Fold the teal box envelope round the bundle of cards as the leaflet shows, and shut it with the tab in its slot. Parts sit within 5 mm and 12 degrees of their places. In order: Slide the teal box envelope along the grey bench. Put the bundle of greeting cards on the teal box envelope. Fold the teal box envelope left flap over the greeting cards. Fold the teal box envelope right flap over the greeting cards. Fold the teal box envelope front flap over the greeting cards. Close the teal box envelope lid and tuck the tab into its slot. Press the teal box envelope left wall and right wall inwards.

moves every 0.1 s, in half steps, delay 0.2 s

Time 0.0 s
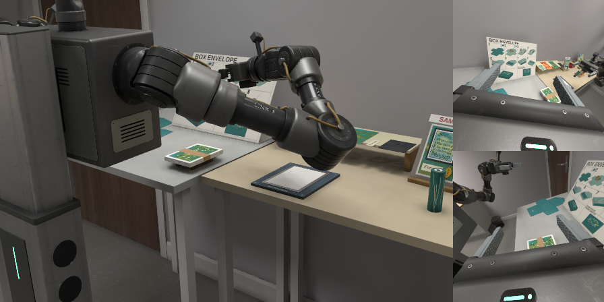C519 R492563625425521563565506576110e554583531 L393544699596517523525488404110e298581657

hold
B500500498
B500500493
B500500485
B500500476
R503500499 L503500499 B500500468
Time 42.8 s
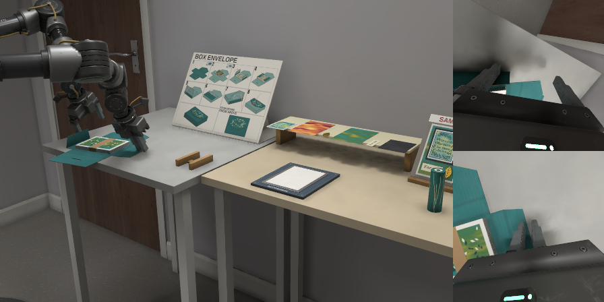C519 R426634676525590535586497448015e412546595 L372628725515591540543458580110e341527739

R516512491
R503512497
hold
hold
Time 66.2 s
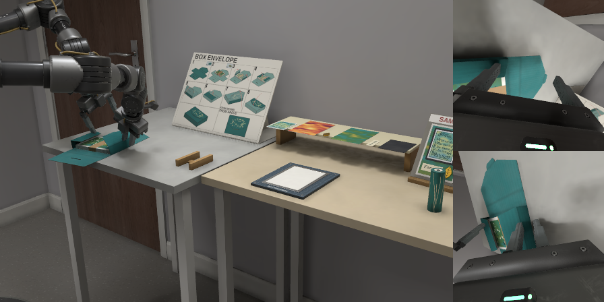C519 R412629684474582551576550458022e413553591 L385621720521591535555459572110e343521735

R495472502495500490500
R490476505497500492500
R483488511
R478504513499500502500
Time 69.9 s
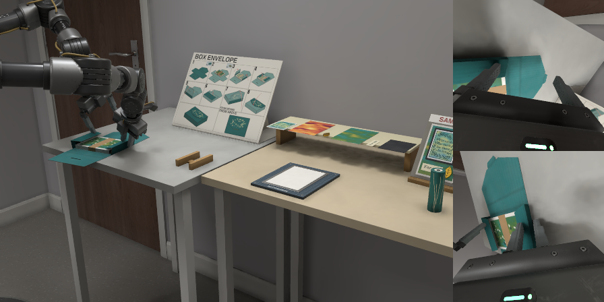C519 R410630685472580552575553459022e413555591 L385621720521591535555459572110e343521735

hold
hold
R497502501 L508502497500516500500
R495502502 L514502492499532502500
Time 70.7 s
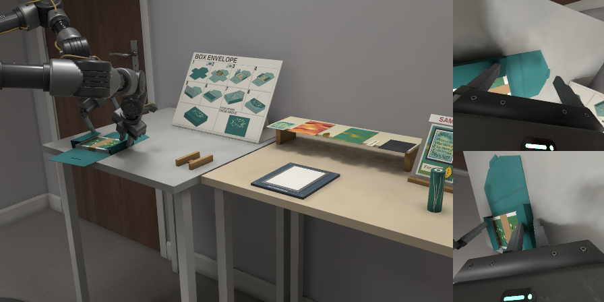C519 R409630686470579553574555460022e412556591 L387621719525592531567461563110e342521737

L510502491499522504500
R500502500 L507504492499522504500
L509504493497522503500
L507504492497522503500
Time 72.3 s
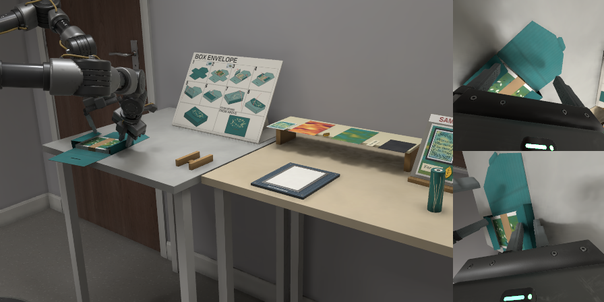C519 R409630686469580552574555460022e412556592 L393623712526596509595473516110e339522741

L502504488500522506500
L502504488500520506500e505510498
L504506489500520506500e504516501
L502506488500522506500e504518501
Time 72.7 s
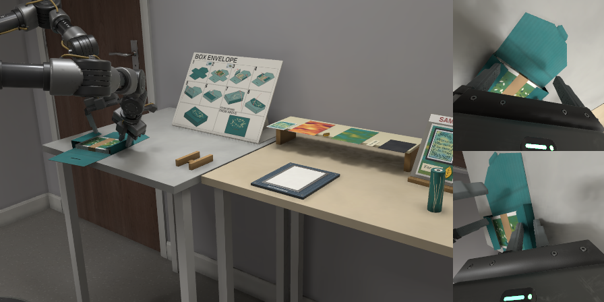C519 R409630686469580552574555460022e412556592 L394624709523597505597477501110e340522740

L502504490502522507500
L501504487502522507500
L502504488502520507500
L501506487500520506500
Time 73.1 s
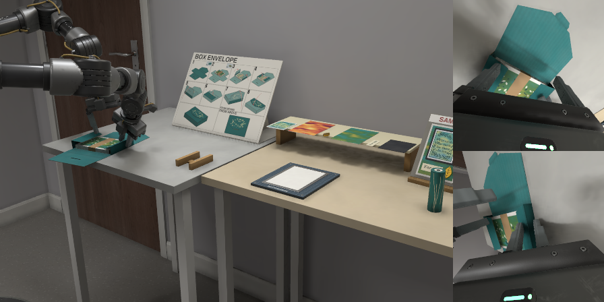C519 R409630686469580552574555460022e412556592 L394625707519598502597482487110e341525739

L500506489502520507500
L498506489502522507500
L499504487502522505500
L498506489503520508500
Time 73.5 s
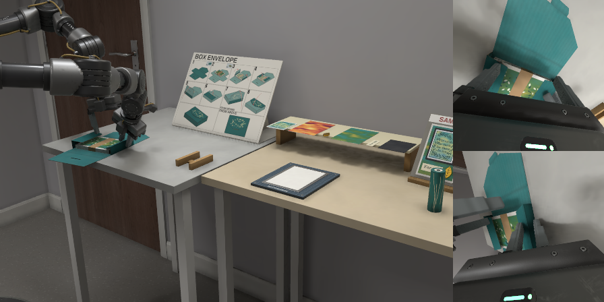C519 R409630686469580552574555460022e412556592 L394626705514599500595487473110e343525737

L498512493506512513500
L501520498506504517500
L503520499503500514500
L502516501
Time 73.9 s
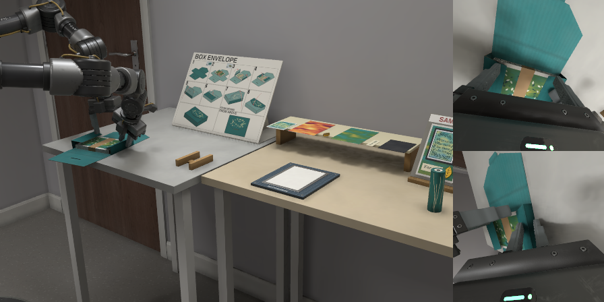C519 R409630686469580552574555460022e412556592 L394627703508600501592493461110e346525732

hold
hold
hold
R503494499
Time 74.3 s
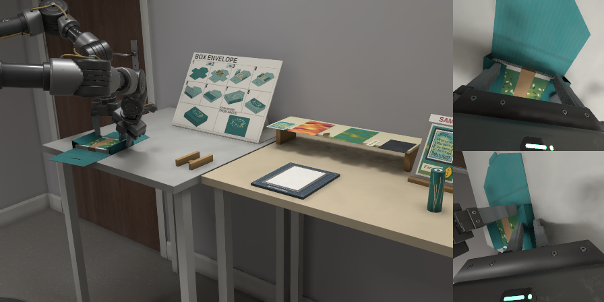C519 R409630686469580552574555460022e412556592 L394630703501600503592500461110e349527728

R505486498
R513474494498500495500
R518466492494502489508e506458500
R518464486489504483500e505448498
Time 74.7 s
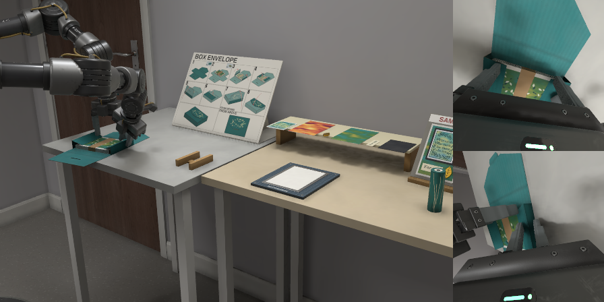C519 R409629686469580552574554460022e412555592 L394630703501600503592501461110e349527728

R514470480488508482500
R495482468488518491500
R477498459492528503500
R463506456496536511500 L500506500
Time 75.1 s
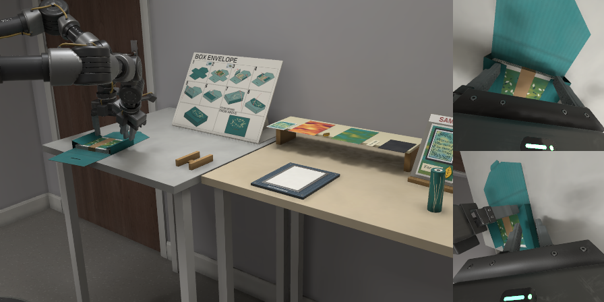C519 R412623683478585548577545455030e413547591 L394630703501600503592500461110e349527728

R462510455497538514500
R461510457497536514500
R459510456497536514500
R458510454495536513500
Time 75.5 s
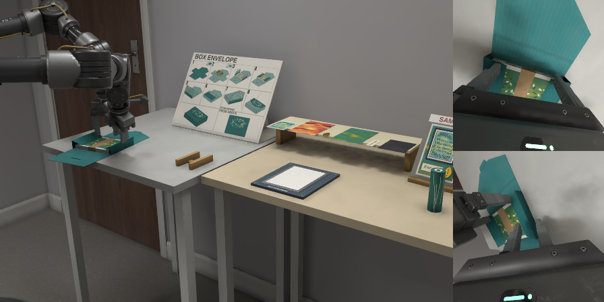C519 R406623675485586548563546438030e416549581 L394630703501600503592501461110e349527728

R460510454497536514500
R460510454497536514500
R460512454497538514500e501510468
R460510454495538513500e501508475
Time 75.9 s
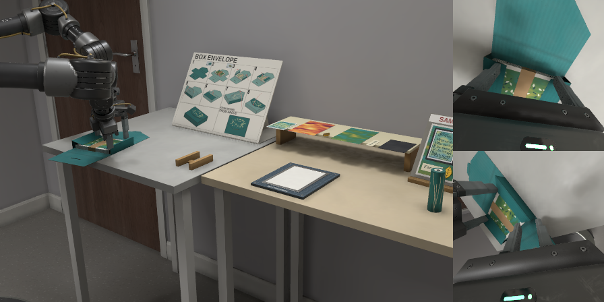C519 R398625666490586550542549423030e417553572 L394630703501600503592501460110e349527728

R459510456497536514500e500508477
R459510456497536514500e499510480
R460512454497536514500
R462510455495536513500
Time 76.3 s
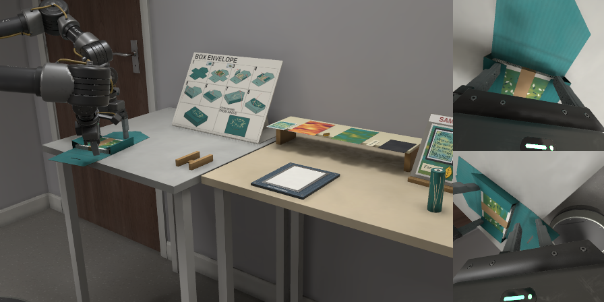C519 R390627656495587550516550415030e417556566 L394630703501600503592501460110e349527728

R460510454495536513500
R460512454497538514500
R460512454497538514500
R460512454497536514500
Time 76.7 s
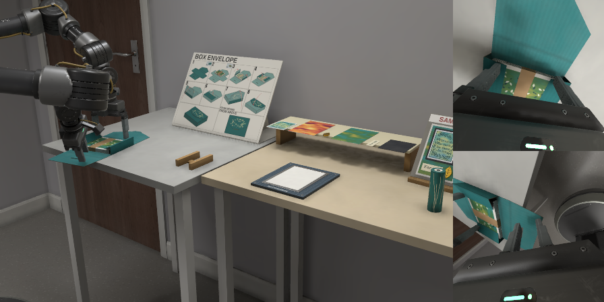C519 R382629647500588548490548413030e417557563 L394630703501600503592501460110e349527728

R465512458496534511500
R474522473496526509500
R488530491498516506500
R500542504499508504500
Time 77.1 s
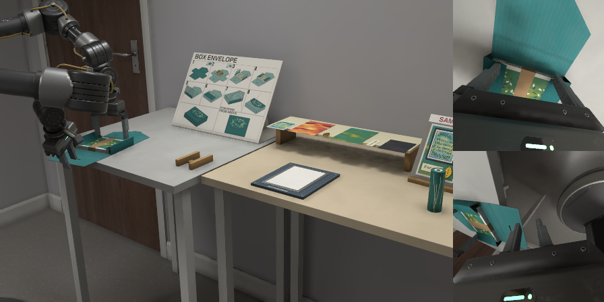C519 R375631638504589546464544418030e417559564 L394630703501600503592501460110e349527728

R506546513
R509540514
R506528511
R503516508
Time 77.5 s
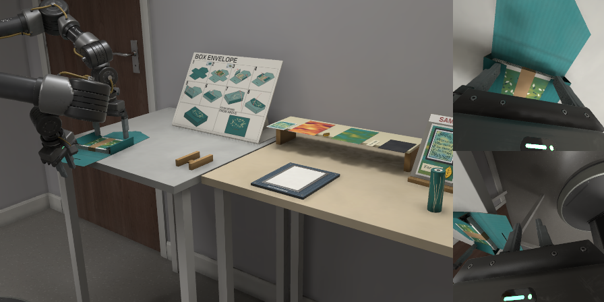C519 R374638638505589545456542421030e415565565 L394630703501600503592501460110e349527728

hold
hold
hold
R507492509
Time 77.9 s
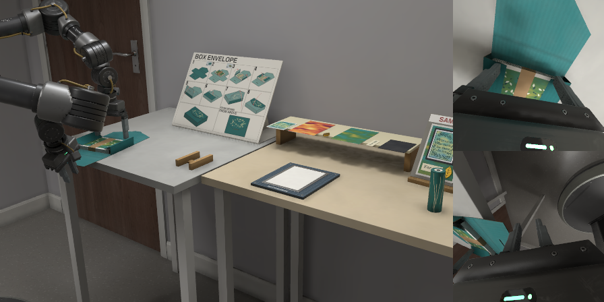C519 R374642639505589545456542421030e414569564 L394630703501600503592501460110e349527728

R512482518
R511474517
R505470508
R503460508e507454522
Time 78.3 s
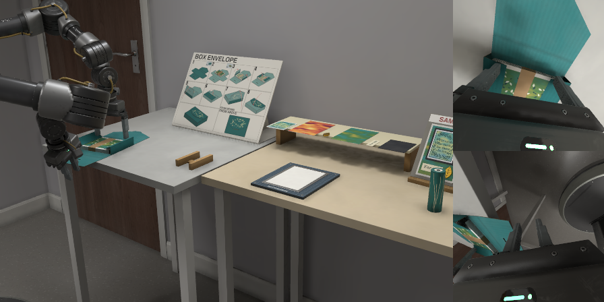C519 R376640641505589545457543421030e415568565 L394630703501600503592501460110e349527728

R505454510
R506456513506498502500
R508462514511496504500
R508470514515496499500
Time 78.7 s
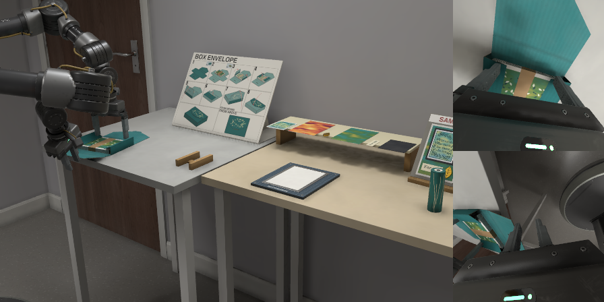C519 R376632643505589545457543421029e416560569 L394630703501600503592501460110e349527728

R509474514516500491500
R510470519513504488500
R512466524507506488500
R516462530502506488500
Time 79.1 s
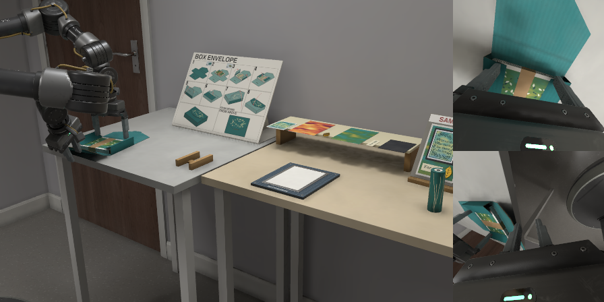C519 R378626645506584554459551425030e417559564 L394630703501600504592501461110e349527728

R519462535502504490500
R521462540502504490500
R524468544499506491508
R527478547497506490500
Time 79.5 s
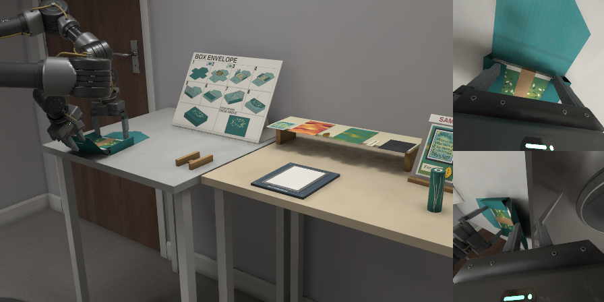C519 R381619651514582556460556427030e417552571 L394630703501600503592500461110e349527728

R526492549497506492500
R527506551497506492500
R531514553497506492500e488502547
R531522553496504494500e489508541
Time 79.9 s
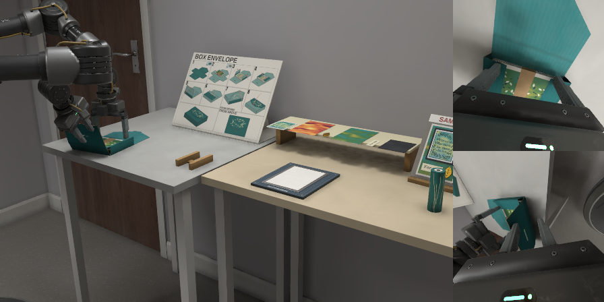C519 R386615660521582554461557428038e416545581 L394630703501600503592500460110e349527728

R528526549494504498500
R522534538494504500500
R515540527494502500500
R509540516496502499500
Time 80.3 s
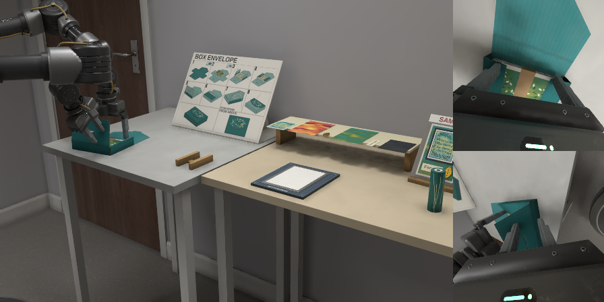C519 R392619670525583550460556427038e414547590 L394630703501600503592501460110e349527728

R505534508
R502528505
R503520503500500500496
R501516503
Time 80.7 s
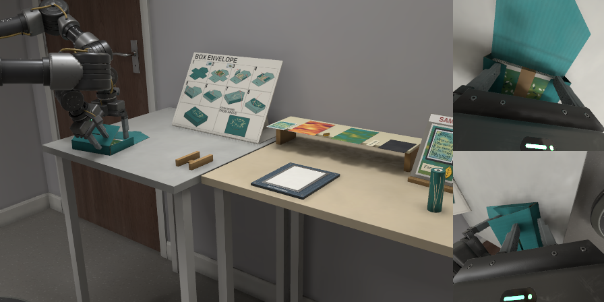C519 R393626674526584548460555427038e412552593 L394630703501600503592501460110e349527728

R501512503500500500492
R503508503
R502506505
hold
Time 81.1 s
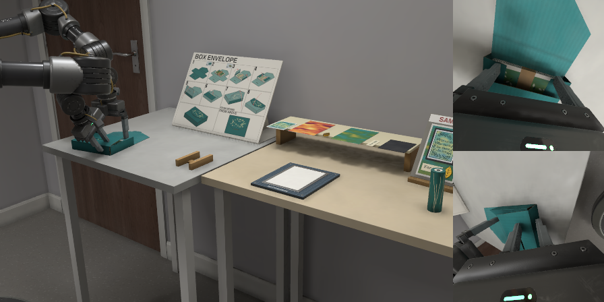C519 R394629674527583548460555427030e412555593 L394630703501600503592501460110e349527728

R503504503
hold
hold
L500500500
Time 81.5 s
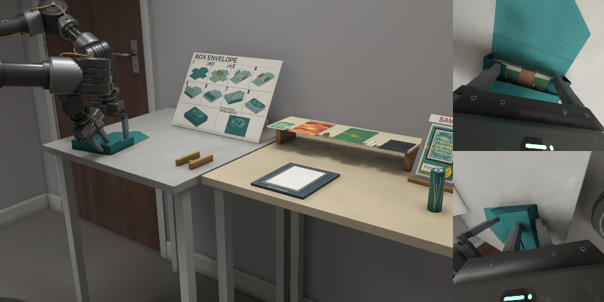C519 R394629674527584548460555427030e412555593 L394630703501600504592500460110e349527728

L500492500
L500486500
L500482500500500500460
L501478503500500500460
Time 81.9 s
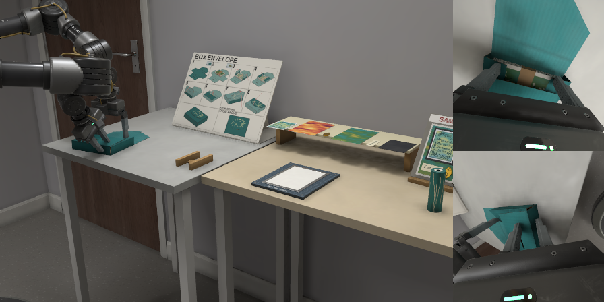C519 R394629675526584548460555427030e412555593 L394629703501600503592500460110e349526728

L504472506499500497460
L517474528497502492460
L531480553492504486460e474486535
L547492578490506481460
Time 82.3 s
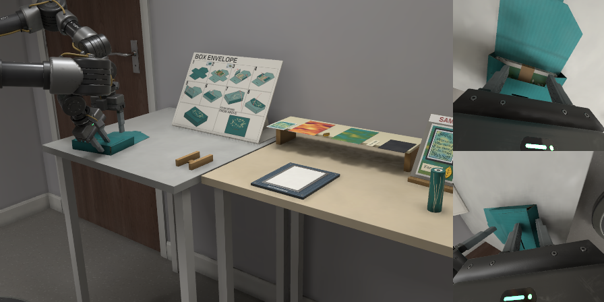C519 R394629675527583548460555427030e412555593 L394624703503600503592499460071e348523729

L556498588488508476460e459520561
L558506595489508474464e457544567
L557506597489508474500e461542558
L555508592490508475500
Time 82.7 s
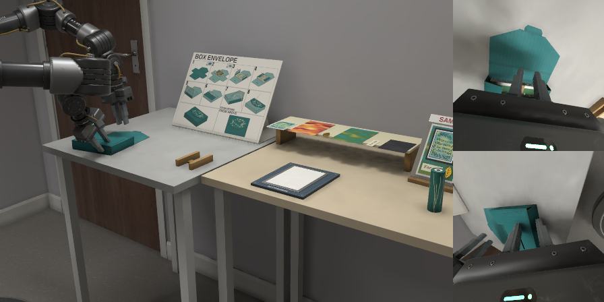C519 R394629675527583548460555427030e412555593 L404622718516599496589484457014e342523738

L549510579492506477500
L533522553493504484500
L519536529
L508544512
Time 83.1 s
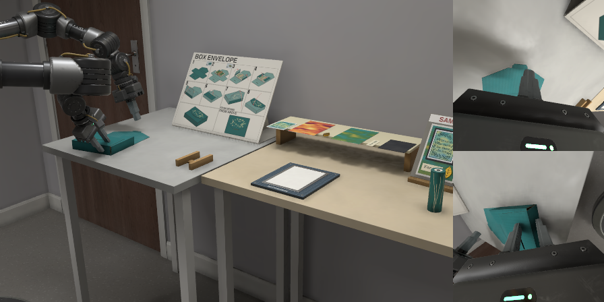C519 R394629675527583548460555427030e412555593 L413624735530595488583468454000e336531747

L505544504501500498500
L501538503
L501528503
L501516503
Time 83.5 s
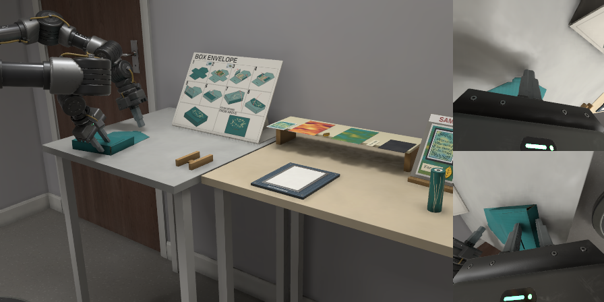C519 R394629675527583548460555427030e412555593 L415632738532594487582466454000e336538747

hold
hold
R500502500
L501504498
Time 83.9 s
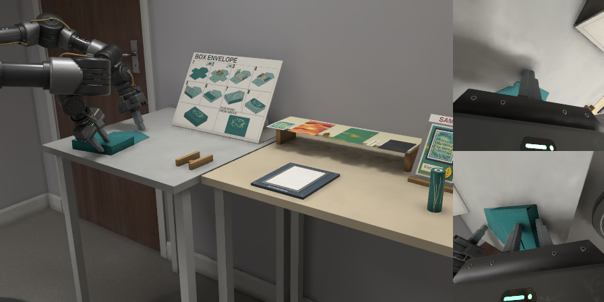C519 R394629675527583548460555427030e412555593 L415634738532594487582465454000e336540747

L495502492
L491502484
L489502483
L494502487
L498498493
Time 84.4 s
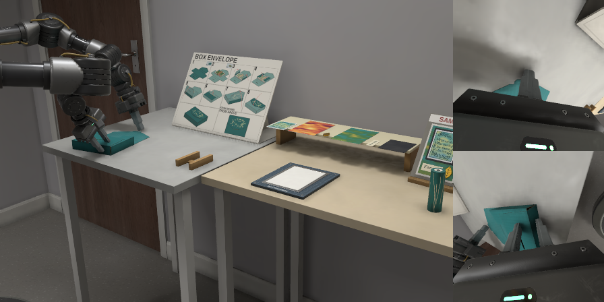C519 R394629675527583548460555427030e412555593 L414634737533594487582465454000e336540748

L498496493
L498492495
L497490497
L498488495
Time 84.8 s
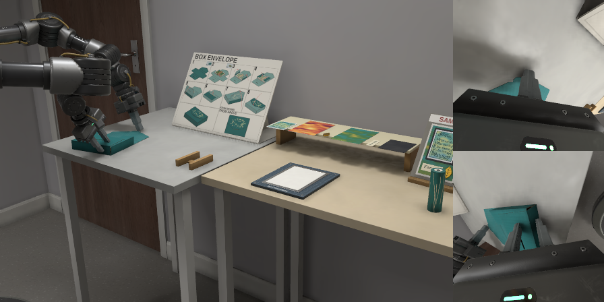C519 R394629675527583548460555427030e412555593 L414634736533594488582465454000e335540748

L498490495
L497494492
L495500490
L496502488
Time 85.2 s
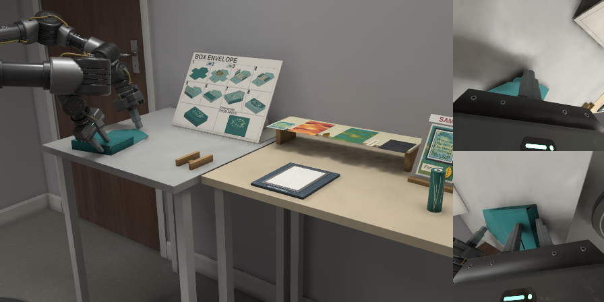C519 R394629675527584548460555427030e412555593 L413632736533594488582465454000e335538748

L496504488
L495504485
L495506485
L496506488
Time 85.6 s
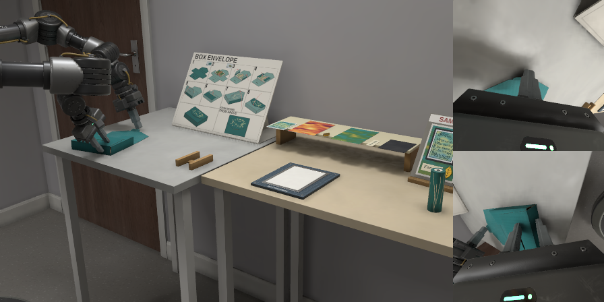C519 R394629674527584548460555427030e412555593 L413632735533594488582465454000e335538749

L495508490
R501502503499500502500 L495510490
L495512490
L498514493
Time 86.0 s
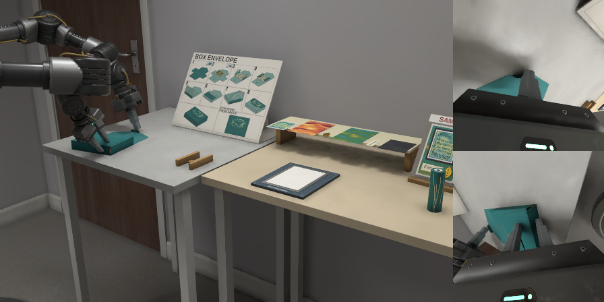C519 R394629674527584548460555427030e412555593 L412632733533594488582465454000e334538749

L499514497
L500512500
L500506500
L501492503499500502500
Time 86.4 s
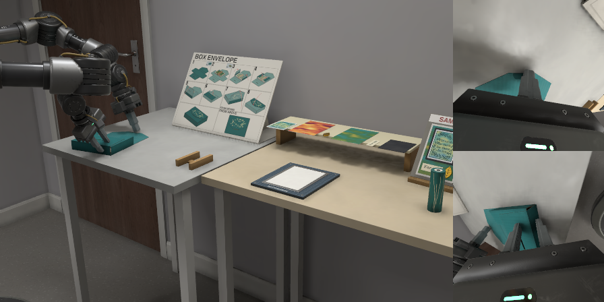C519 R394629674526584548460555427030e412555593 L411634731532594487582465454000e334539749

L501480503499500508540
L502474505503500520540
L502480507509500533540
L499488508511500538532
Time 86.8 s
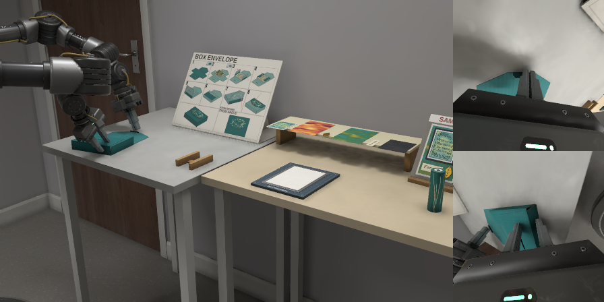C519 R394629675526584548460555427030e412555593 L411632732529595487583468454009e335538748

L498498510513500539500e576516398
L497504507509500531500e562530406
L497504501507500520506e544532429
L500502500505500510500
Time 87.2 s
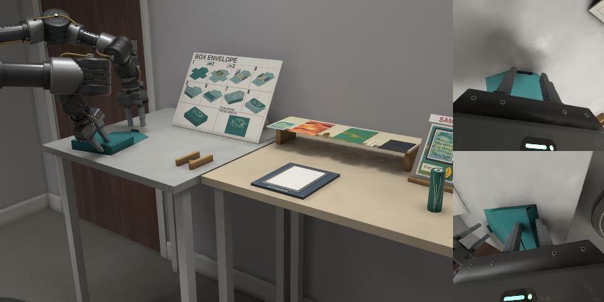C519 R394629675526584548460555427030e412555593 L411630734505600493588492453048e347536734

L500504500
L500516500
L500522500
L500526500
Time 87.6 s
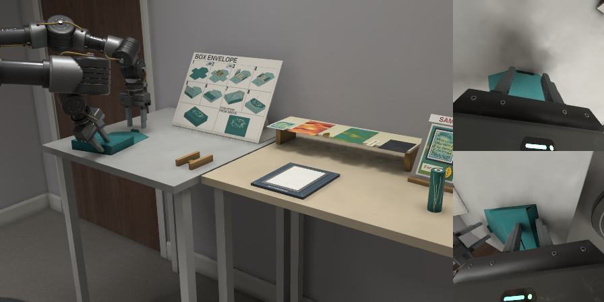C519 R394629675526584548460555427030e412555593 L411631734498600495588500453054e354541723

L500518500
L500508500
hold
hold
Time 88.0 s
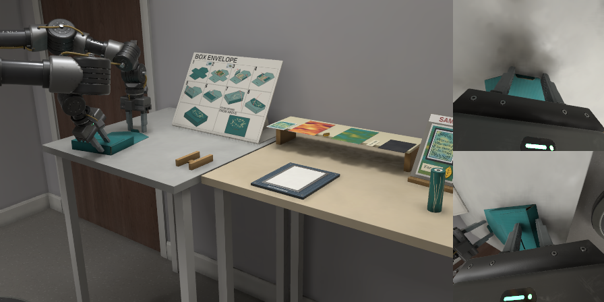C519 R394629675526584548460555427030e412555593 L411635733498600496588500453054e354544722

L500502500500500500482
hold
hold
hold
R500502500
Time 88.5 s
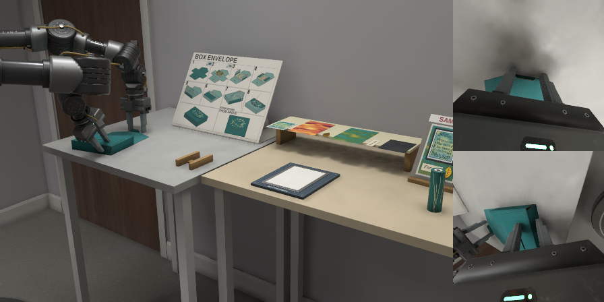C519 R394629675526584548460555427030e412555593 L411635733498600496588500453043e354544722

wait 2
L500486500510500495500
L500472500521500489500
L499462497525500486500
L497464497525500486500
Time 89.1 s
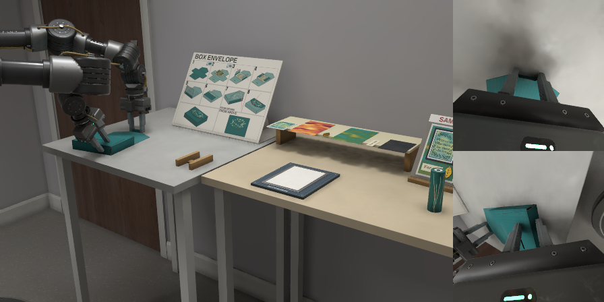C519 R394629675526584548459555427030e412555593 L411635733499600498588500453039e354543723

L498464495525500486500
L497464492525502486500
L495464490525502486500
L494466489525500486500
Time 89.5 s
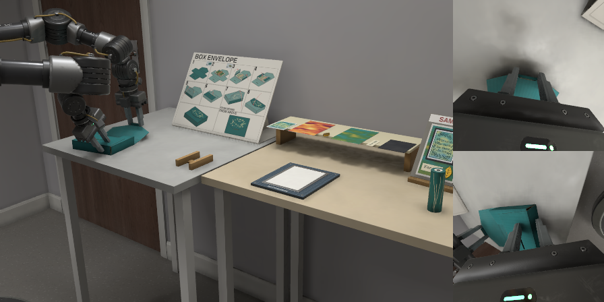C519 R394629675526584548459555427030e412555593 L411627733509598516588500453039e349534730

L492468486525500486500
L493468484525500486500
L492470482525502486500
L490470481525502486500
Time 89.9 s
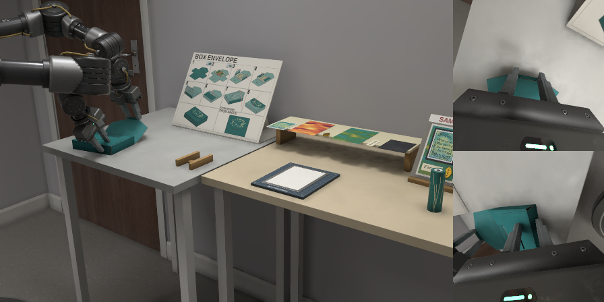C519 R394629675526584548460555427030e412555593 L409620731518593533588499453039e348528731

L488472480526500489500
L490474481524500488513e520476454
L494484487516500493500e514478465
hold
